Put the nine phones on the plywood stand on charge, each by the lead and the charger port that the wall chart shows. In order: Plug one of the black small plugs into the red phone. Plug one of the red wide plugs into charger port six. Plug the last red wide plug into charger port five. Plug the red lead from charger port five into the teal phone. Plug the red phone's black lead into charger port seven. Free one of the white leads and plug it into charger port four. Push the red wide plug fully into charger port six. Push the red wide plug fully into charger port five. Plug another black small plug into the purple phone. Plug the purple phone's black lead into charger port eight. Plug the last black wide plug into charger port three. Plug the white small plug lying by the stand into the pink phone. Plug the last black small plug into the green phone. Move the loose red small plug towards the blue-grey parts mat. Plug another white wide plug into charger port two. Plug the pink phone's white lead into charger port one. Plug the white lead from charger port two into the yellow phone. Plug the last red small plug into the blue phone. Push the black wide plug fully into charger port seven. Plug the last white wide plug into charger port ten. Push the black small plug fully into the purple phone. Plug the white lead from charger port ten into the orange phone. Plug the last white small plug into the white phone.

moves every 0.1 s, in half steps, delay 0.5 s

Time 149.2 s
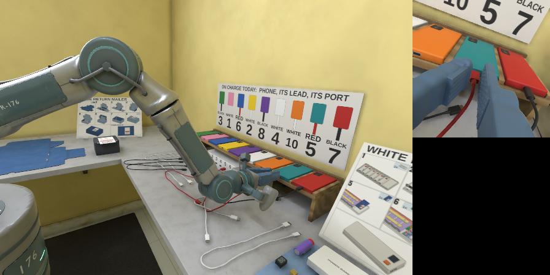C516 R558579408584511553553494416012e441497365

hold
hold
hold
hold
R498500504
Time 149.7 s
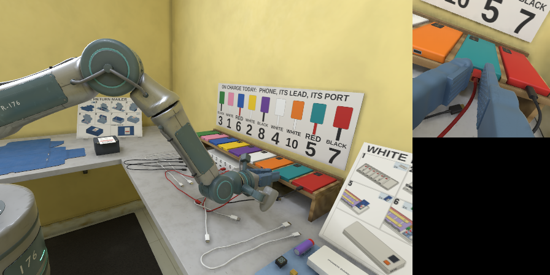C516 R558580409584511553554494416012e441498365

R500500504
R500502506
R502502506
R506502508
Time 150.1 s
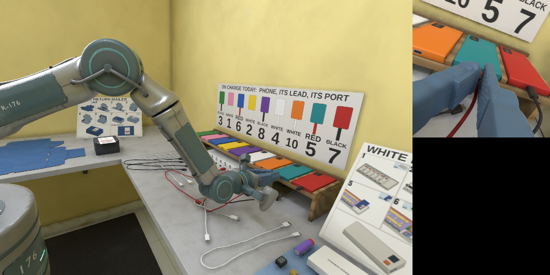C516 R558580409584511553554494416003e441498365

R508500510
R509500514
R509500514
R509502514500498498500
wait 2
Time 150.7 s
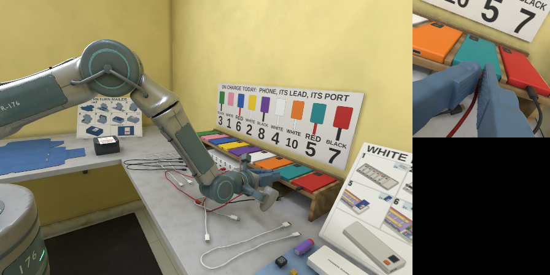C516 R559580409584511553553494416003e441498365

hold
R511500516
R515500519
hold
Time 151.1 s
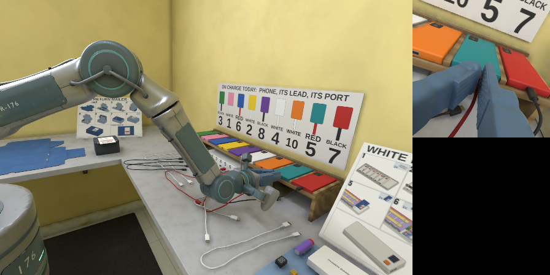C516 R559580409584511553554494416003e442499365

hold
R505502512
R498502506500498498509
R496500506
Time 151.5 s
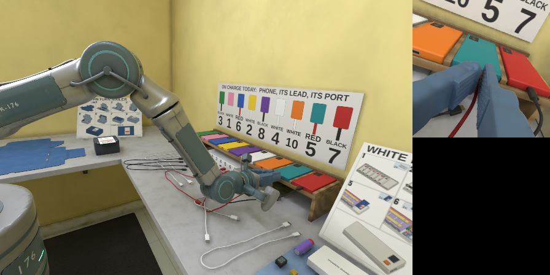C516 R559580409584511553554494416003e442499365

R496500506
hold
R498500506
R498498502
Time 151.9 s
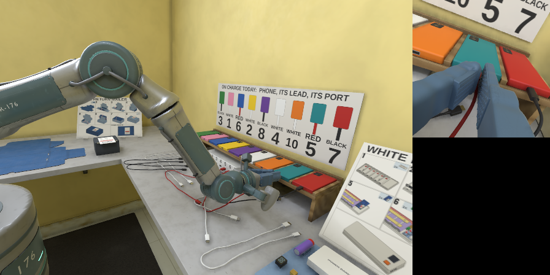C516 R559580409584511553554494416003e442499366

R496496498
R492486496
R486476493500500500516
R483476487
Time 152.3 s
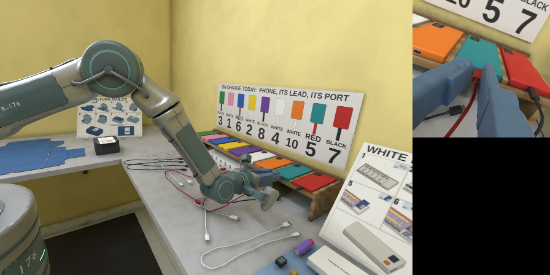C516 R559580409584511553554494416012e442498365

R481484483
R486492489
hold
hold
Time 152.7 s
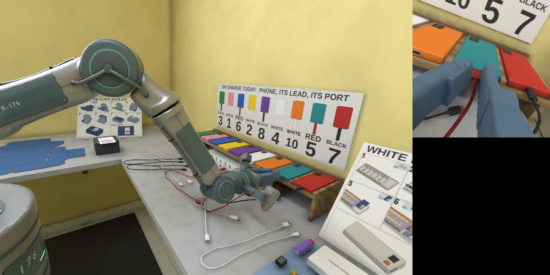C516 R559579409584511554555494416012e441497365

hold
R496500502
hold
hold
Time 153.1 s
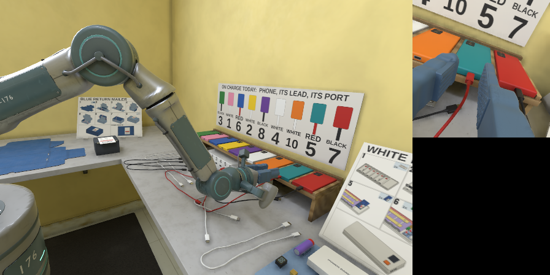C516 R556575405584511554554494416028e439493363

hold
R457496486500500500478
R417492470
R401484472498496498500
R413484484492492496500
R440488497484486489500
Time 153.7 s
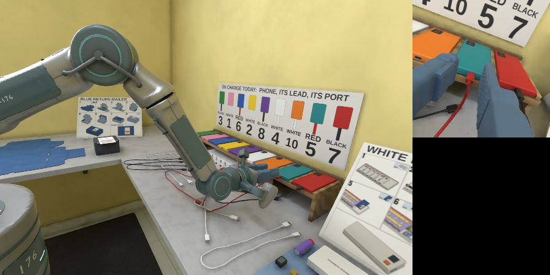C516 R556575406584511554554494416028e439493363

R464494504479480485500
R478498507475476483500
R480496505475476483500
R478494505475476481500
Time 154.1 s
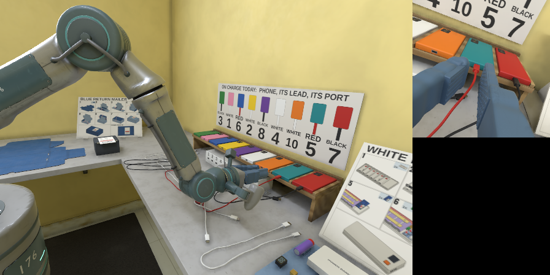C516 R543573401583511554555493417004e435485360

R478496503475476481500
R478498503475476479500
R478498505477476479500
R480498505477476479500
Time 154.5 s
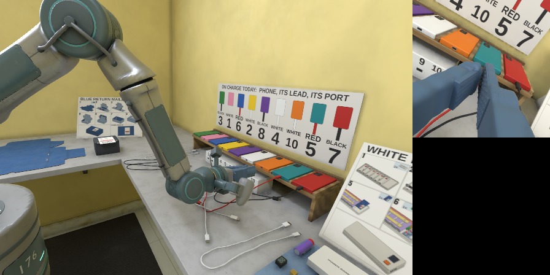C516 R534572400577512562563477426002e432481357

R480496503477476479500
R478496503479476479500
R478498505479478479500
R480498505479478477500
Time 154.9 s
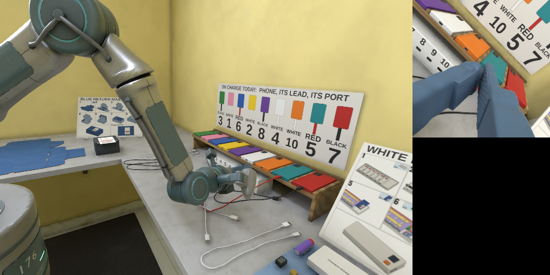C516 R530571401568514572569455443002e432480353

R480498505479476477500
R480498503479474477500
R480498505481476477500
R482498505481476477500
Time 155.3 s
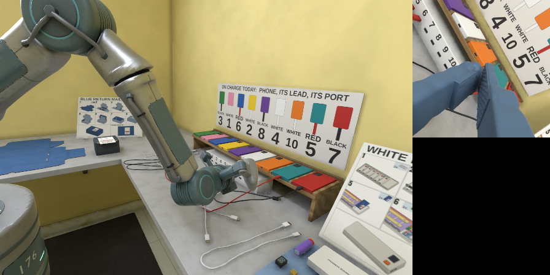C516 R526570401557517580569437464002e432480350

R482498507481476477500
R482498507481474475500
R480500509481474477500
R484500509483474477500
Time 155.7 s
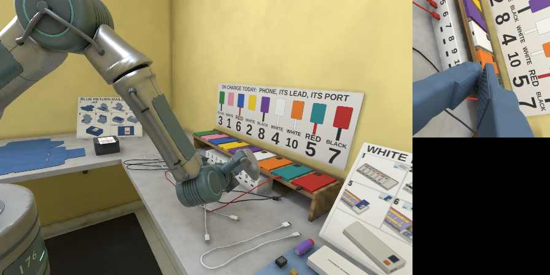C516 R523570401546521586562422486002e431479348

R484500511483476477500
R485502511483474475500
R487502513483474475500
R489502514483474475500
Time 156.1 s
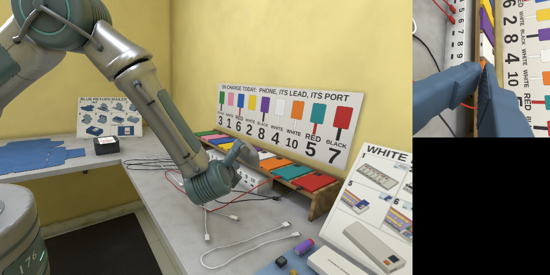C516 R520569402535526590548412507002e431479347

R489504514485474475500
R491504514485474477500
R495506514485474477500
R495504514485474475500
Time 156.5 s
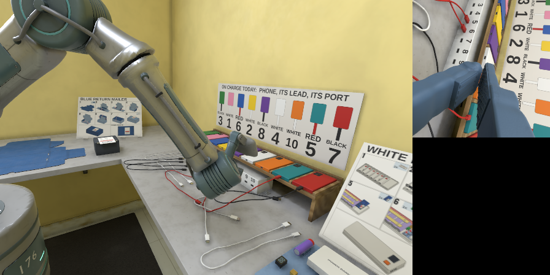C516 R517569404523533592529408526002e431479347

R495506512485474475500
R495504512485474475500
R497504512485474475500
R497504512485474475500
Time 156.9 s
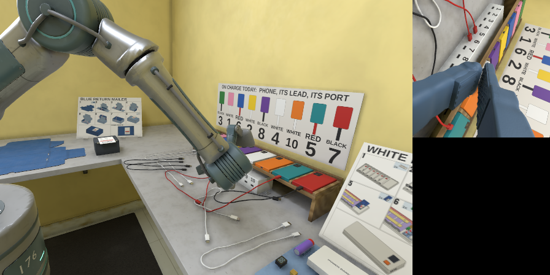C516 R515570406512540591507408539002e432480349

R497506512485474477500
R499506512485472477500
R500506510485472477500
R500506510485472477500
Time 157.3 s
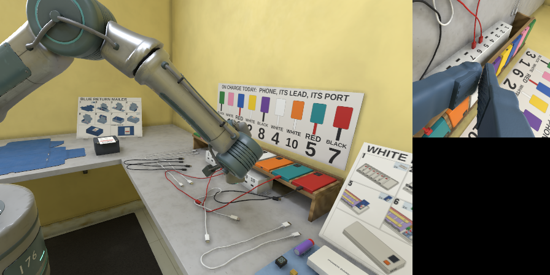C516 R515571408503548587483414548002e433481351

R500504510485472477500
R502506510485472477500
R499506512485472477500
R499506512485472477500
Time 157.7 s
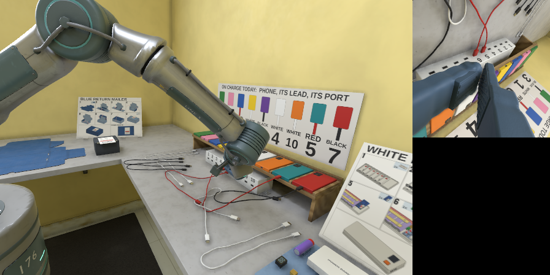C516 R516572411495557582459424551002e434483354

R500506510485472477500
R502506508485472479500
R502506510485472479500
R502506510485472479500
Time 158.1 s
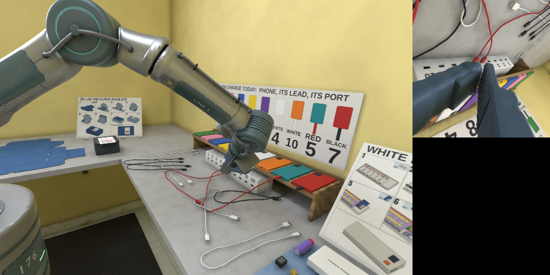C516 R516573412490567574437438548002e435484357

R500506510485470479500
R500506508485470481500
R502506510483470481500
R500506510483470481500
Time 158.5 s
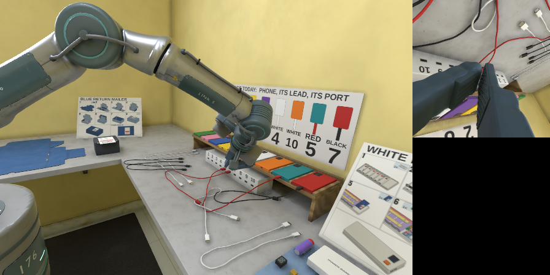C516 R517574414487576564420454538002e435485361

R502506510483470481500
R502508508483470483500
R502508508483470483500
R500508508483468483500
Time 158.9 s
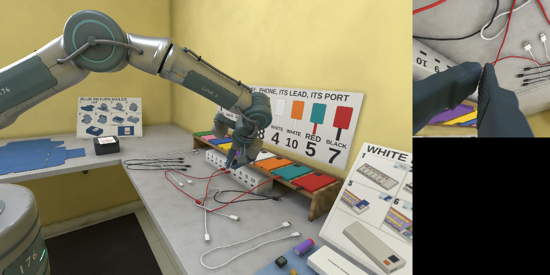C516 R518575416486584552408470524002e435487366

R500506508483468485500
R502508508483470485500
R502510506483472487500
R500506504488482491500
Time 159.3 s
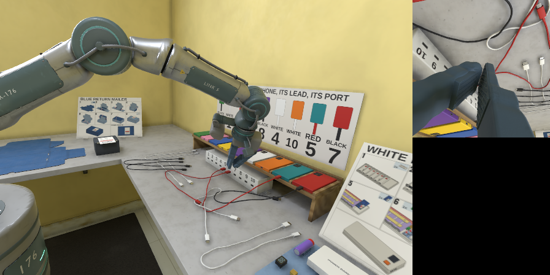C516 R519576417488591539401484505002e435488371

hold
hold
hold
R496506504492486494500
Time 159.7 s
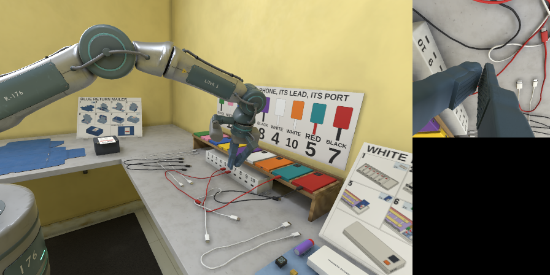C516 R520578419491596525401495484002e434490376

R500510506484474489500
R500510508480468489500
R502512506480468489500
R504516506480470489500
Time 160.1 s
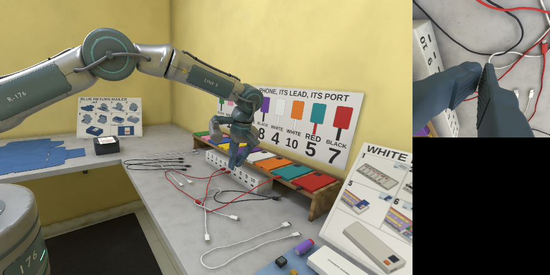C516 R521578419493598520403497476002e434491378

R504528508482474491500
R508558506488484495500
R510586502494494498500
R508592496
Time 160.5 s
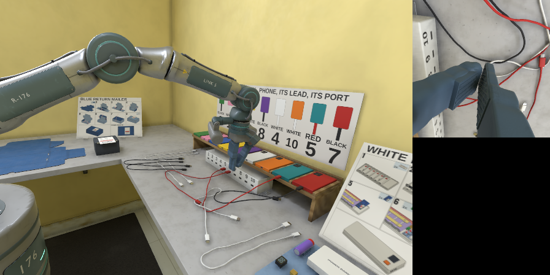C516 R522580420496600509409500459002e434492381

R502572492
R496538494
hold
R494500502
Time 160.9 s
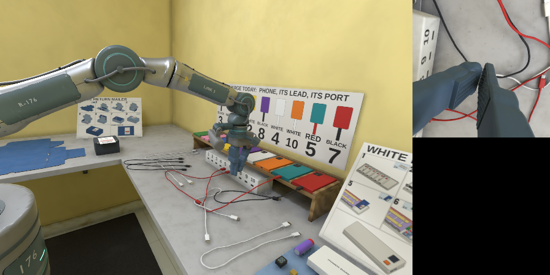C516 R524588421500600498416499446002e435498386

hold
R494504502
R494516500
R494530500
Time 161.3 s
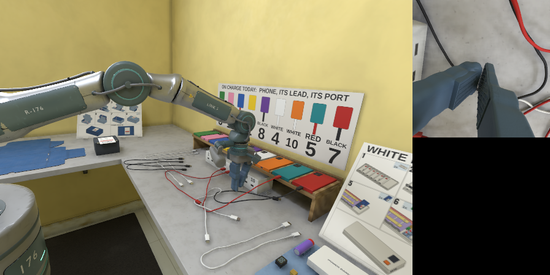C516 R525601420501600498416499446002e438506387

R496538500
R496534500
R494522500
hold
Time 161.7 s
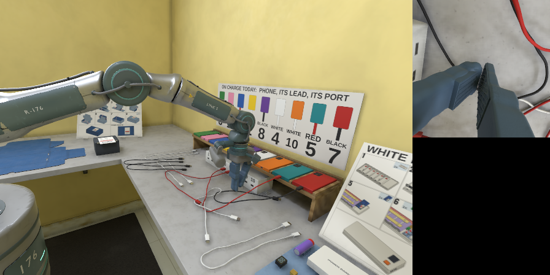C516 R525601420501600498416500446002e438506387

hold
R494502502
R490500506
R479500523
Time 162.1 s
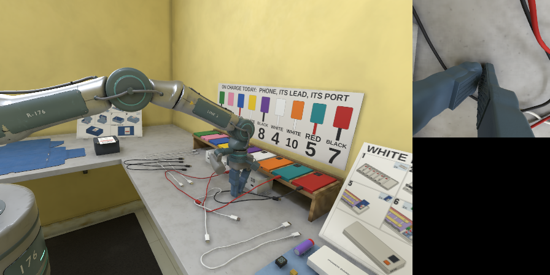C516 R526608420501600498416500446002e439509387

R468500543
R460500554
R458500554
R456500552
R456500548
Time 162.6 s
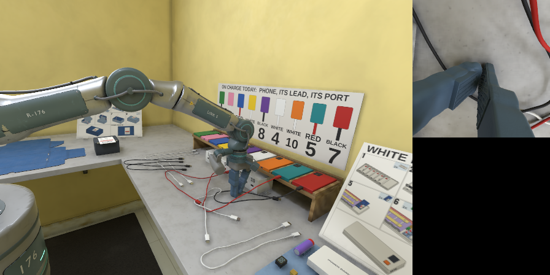C516 R525608421501600498416500446002e439509387

R454502540
R457502526
R471500513
hold
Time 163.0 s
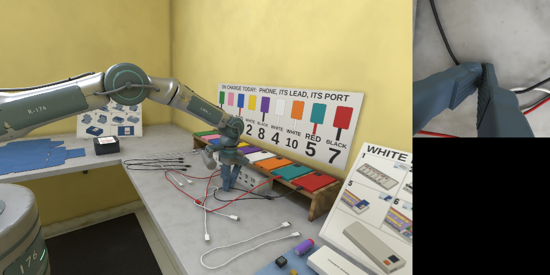C516 R517608431501600498416500446002e436507392

R496502502
hold
R494500500
R480500493
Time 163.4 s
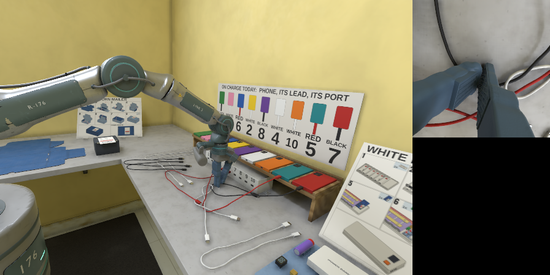C516 R509608438501600498416500446002e432502397

R467500485
R457500478
R457500472
R457502470
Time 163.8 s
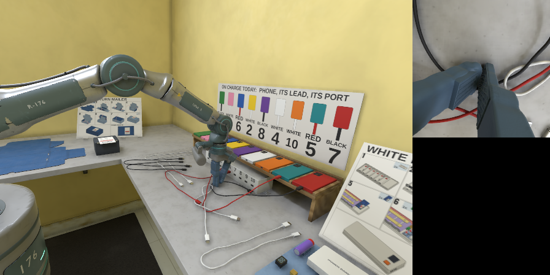C516 R509608439501600498416500446002e431502397

R461502470500498500500
R475500483
R488500493
hold
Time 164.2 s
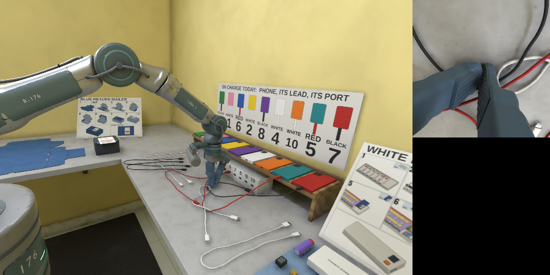C516 R503608435501600498416500446002e428495396

hold
hold
hold
R482502489
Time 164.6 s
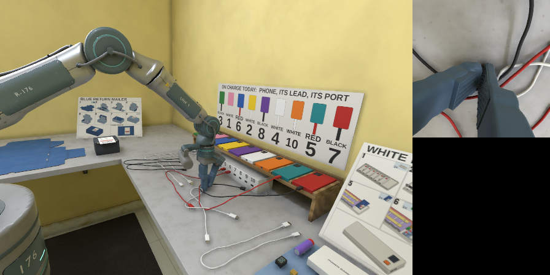C516 R497607430502600499416501445002e425488393

R467502479
R459500470
R463500474
R477500485
hold
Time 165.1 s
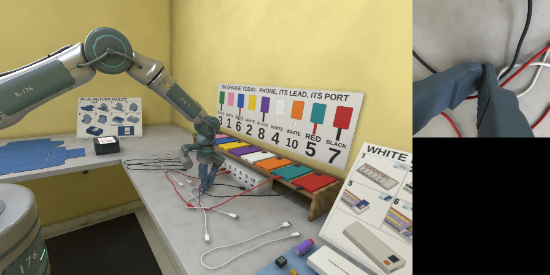C516 R497608430501600498416500445002e425488393

hold
hold
hold
hold
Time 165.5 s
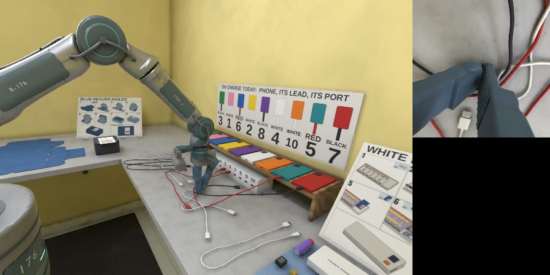C516 R491608425502600499416501445002e422482390

R510500504
R520496507
R518482505
R504464502
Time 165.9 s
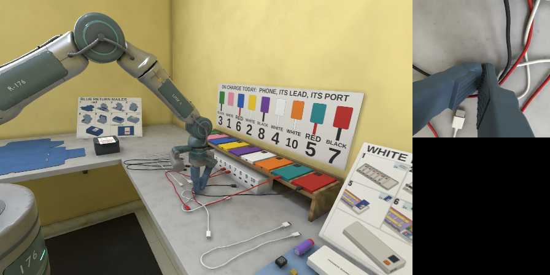C516 R490608424501600498416500445002e422481390

R482448501
R458446502
R434458507
R418476508
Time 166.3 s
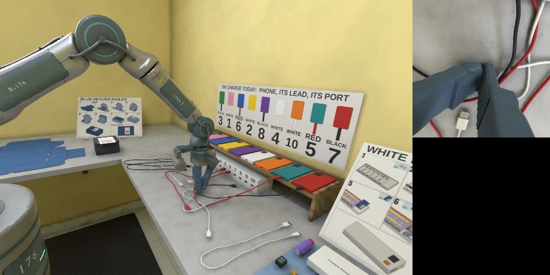C516 R492607425501600498416500445002e423483390

R414492508
R424498505
R452502504
R480502503
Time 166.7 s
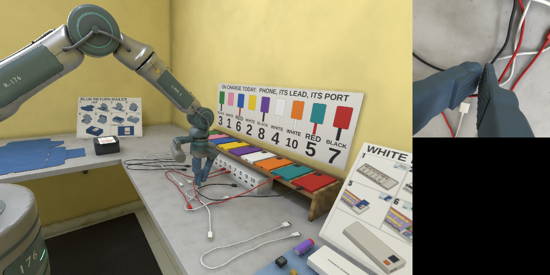C516 R489598425501600499416500445002e418476389

hold
hold
hold
hold
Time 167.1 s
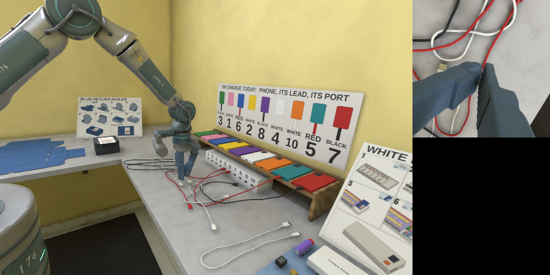C516 R473595426502600498416501445002e409467388

hold
hold
R520520503
R542540504
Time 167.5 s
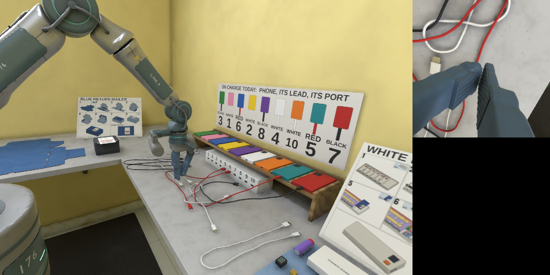C516 R471595426501600498416500445002e408467388

R540556504
R524554503
R508546500
R500536500
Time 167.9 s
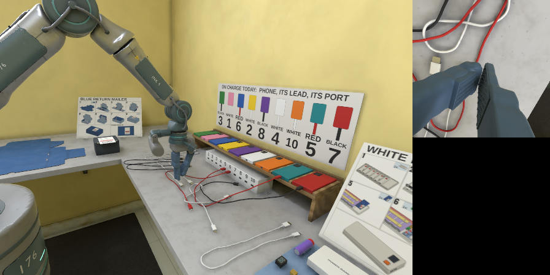C516 R471595426501600498416500445002e408467388

R496520500
hold
hold
R494504500
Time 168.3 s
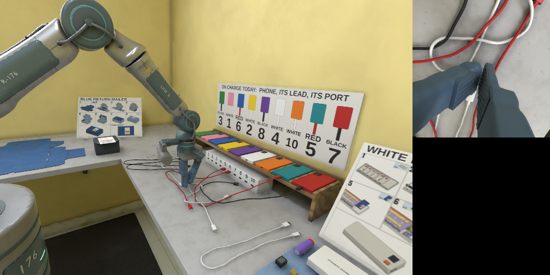C516 R479604426500600498416499445002e415475391

R486500495
R467500487
R445500478
R431500477
R425500481
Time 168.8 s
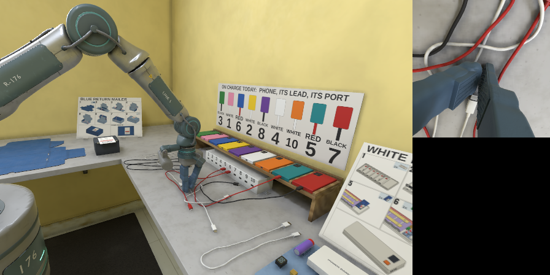C516 R479608426501600499416500445002e417477392

R422502489
R422502495
R426500501
R434500503
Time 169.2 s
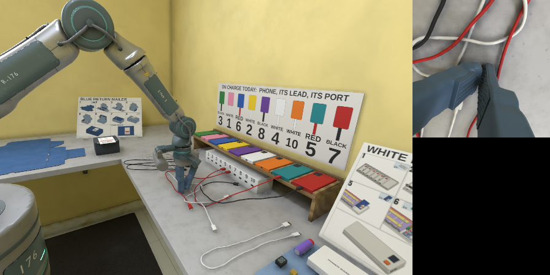C516 R473608423501600498416500445002e414473390

R458502504
hold
hold
hold
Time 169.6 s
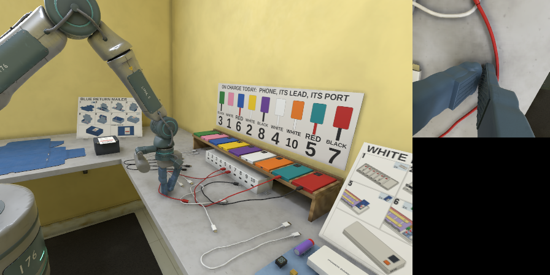C516 R458608420502600499416501445002e407467390

hold
hold
R508498502
R518494501
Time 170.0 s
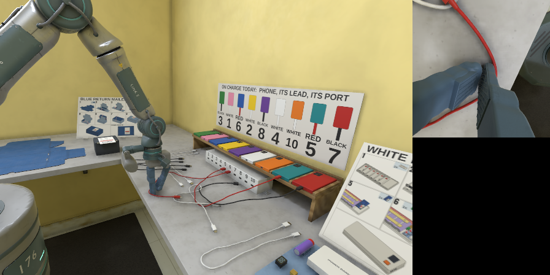C516 R449608420502600498416500445002e403464390

R518478499
R514458497
R525442487
R539440474
